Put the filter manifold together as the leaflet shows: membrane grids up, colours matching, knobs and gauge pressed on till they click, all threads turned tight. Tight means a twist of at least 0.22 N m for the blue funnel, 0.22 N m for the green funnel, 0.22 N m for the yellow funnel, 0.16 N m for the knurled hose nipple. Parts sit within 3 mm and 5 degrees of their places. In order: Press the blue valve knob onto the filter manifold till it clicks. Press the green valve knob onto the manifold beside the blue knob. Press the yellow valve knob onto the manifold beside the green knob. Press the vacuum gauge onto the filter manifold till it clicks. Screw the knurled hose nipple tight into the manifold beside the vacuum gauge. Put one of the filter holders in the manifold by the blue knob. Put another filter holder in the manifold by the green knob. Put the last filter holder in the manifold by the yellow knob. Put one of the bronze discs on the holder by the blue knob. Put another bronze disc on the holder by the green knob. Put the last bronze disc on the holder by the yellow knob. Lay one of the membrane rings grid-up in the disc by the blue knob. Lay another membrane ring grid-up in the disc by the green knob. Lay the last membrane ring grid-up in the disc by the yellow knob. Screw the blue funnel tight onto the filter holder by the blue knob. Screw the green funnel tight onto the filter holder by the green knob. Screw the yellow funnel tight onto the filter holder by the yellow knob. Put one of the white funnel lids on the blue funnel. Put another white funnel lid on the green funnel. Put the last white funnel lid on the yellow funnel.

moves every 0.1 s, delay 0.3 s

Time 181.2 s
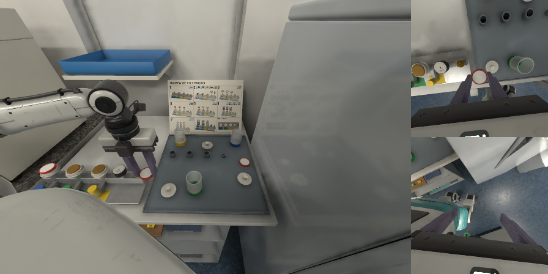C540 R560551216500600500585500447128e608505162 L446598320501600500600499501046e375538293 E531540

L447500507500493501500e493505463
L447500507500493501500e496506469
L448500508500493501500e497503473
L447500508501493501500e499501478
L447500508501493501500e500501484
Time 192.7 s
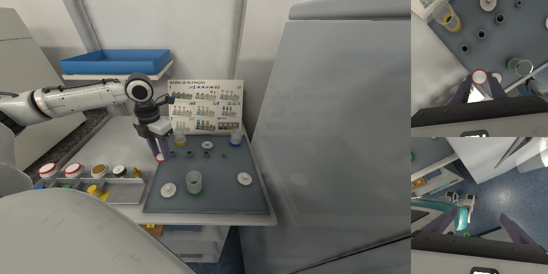C540 R560550216500600500585500447128e608504162 L454599338501600501587500450046e387537310 E531540

Re501500500 L447498491500486501500e479506454
L448498491499486501500e484509457
L449499492500486501500e488506459
L449500491500485501500e491503460
L452500492500485501500e494503465
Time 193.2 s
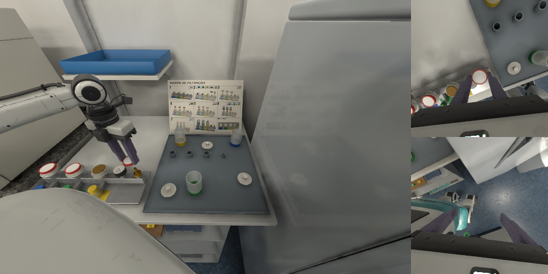C540 R560551216500600500585500447128e608505162 L425599334501600500597499474046e371539285 E531540

L462504494500490500500
L473507496500495501500
L486507498500498501500
L496505499
hold
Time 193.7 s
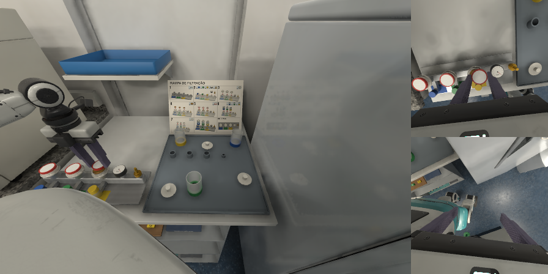C540 R560551216500600500585500447128e608505162 L400600330501600500600499498046e366542263 E531540

hold
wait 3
L500503500
L500506500
L500508500
L500507500
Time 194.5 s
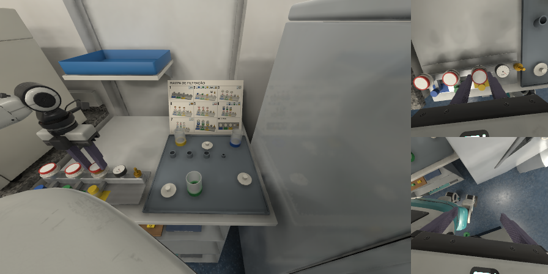C540 R560551216500600500585500447128e608505162 L398602330500600500600500499046e366542262 E531540

L500504500
hold
hold
L500500500500500500512
hold
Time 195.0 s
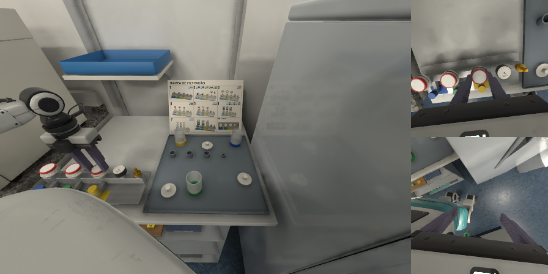C540 R560551216500600500585500447128e608505162 L398605330500600500600500498046e366542262 E531540

hold
hold
L502494502
L506484504
L518480510500500500510
L533484517e505500536
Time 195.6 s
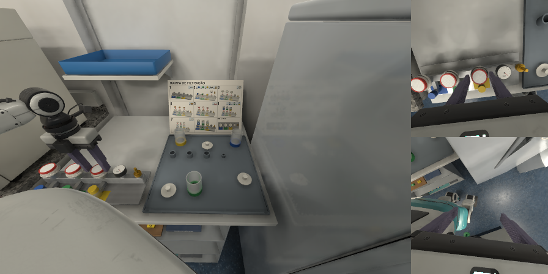C540 R560551216500600500585500447128e608505162 L399605330500600500600500499058e366542262 E531540

L543491523499501500500
L547496526
L548499526500501500500
L547499525
L547499525
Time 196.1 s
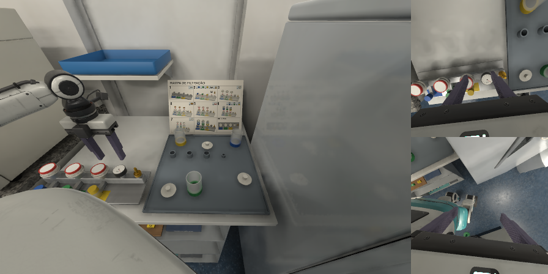C540 R560551216500600500585500447128e608505162 L417597339500600500600500498068e370540282 E531540

L548500526501501499500
L548500526
L547500525500501500500
L547500525500501500500
L547500525e538495532
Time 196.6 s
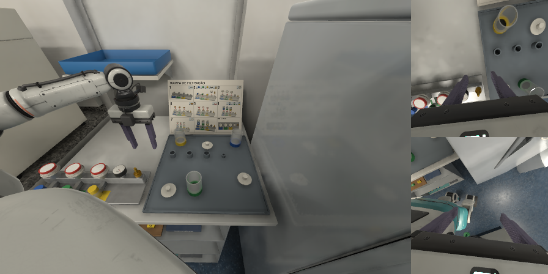C540 R560551216500600500585500447128e608505162 L440597352500600500600500496068e381538302 E531540

L547499526501501499500e541493530
L547499526
L547500526501501500500
L547500526501501500500
L547500526501501499500
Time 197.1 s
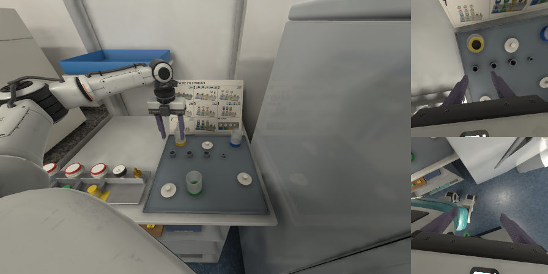C540 R560551216500600500585500447128e608505162 L469596367500600499600500495068e407535325 E531540

L547500526501501499500
L547500526
L547500526502501500500e560496505
L541502523e556497500
L531505518e548500497
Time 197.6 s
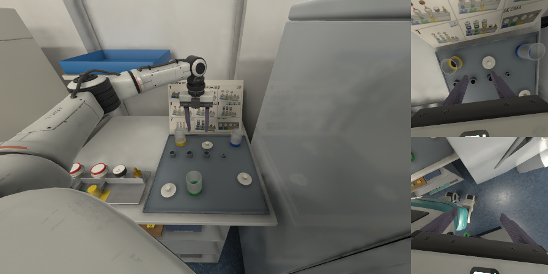C540 R560551216500600500585500447128e608505162 L492596379500600499600500493068e430535333 E531540

L518508512501501499500e531501497
L507505507e512501499
L501503502e500502501
L500502500501500500500
hold
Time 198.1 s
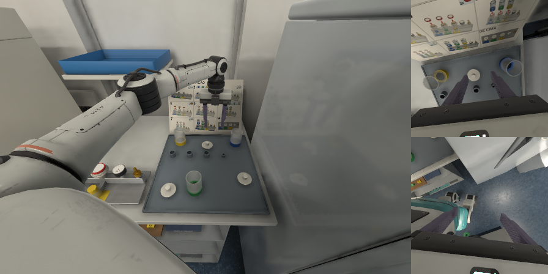C540 R560550216500600500585500447128e608504162 L509599388500600499600500492068e459534333 E531540

hold
hold
hold
B501500495
B503500481
L501500500 B506500463
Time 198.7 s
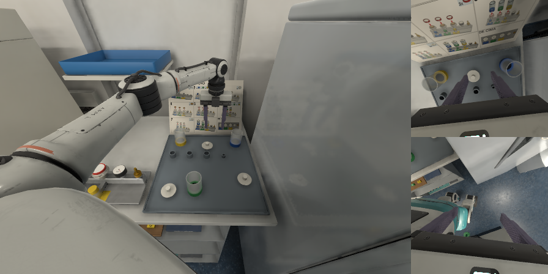C540 R560551216500600500585500447128e608505162 L510600388500600500600500492068e458535333 E531540

B508500452
L502500500 B508500453
R500500499 B506500466
B503500485
R499500500 L497500500
